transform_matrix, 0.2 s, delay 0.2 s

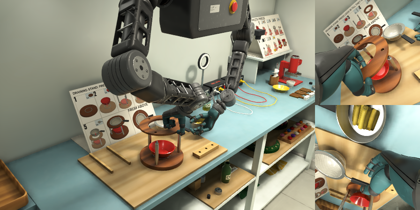R 93 -110 863, 31 95 -9, -3 -8 -100, 32, tips 15 23 124, 24 70 125, 6 70 125, -10 40 66. L 0 120 950, 0 0 -100, -100 -1 0, 17, tips 17 -25 106, 18 -69 108, 6 -44 63, -10 -43 56. Base. Camera -709 892 1538, 66 -63 -41, -69 -73 2
right matrix: 0.950 -0.029 0.310 0.093 -0.311 -0.081 0.947 -0.110 -0.002 -0.996 -0.086 0.863; gripper: 0.032; thumb: 0.015 0.023 0.124; index: 0.024 0.070 0.125; middle: 0.006 0.070 0.125; ring: -0.010 0.040 0.066
left matrix: 0.007 -1.000 -0.002 0.000 -1.000 -0.007 0.004 0.120 -0.004 0.002 -1.000 0.950; gripper: 0.017; thumb: 0.017 -0.025 0.106; index: 0.018 -0.069 0.108; middle: 0.006 -0.044 0.063; ring: -0.010 -0.043 0.056
base: 0.000 0.000 0.000

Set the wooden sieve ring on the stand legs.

right matrix: 0.950 -0.029 0.310 0.093 -0.312 -0.081 0.947 -0.110 -0.002 -0.996 -0.086 0.863
left matrix: 0.006 -1.000 -0.002 -0.002 -1.000 -0.006 0.002 0.118 -0.002 0.002 -1.000 0.950; gripper: 0.002; thumb: 0.018 -0.033 0.103; index: 0.019 -0.057 0.103; middle: 0.006 -0.045 0.063
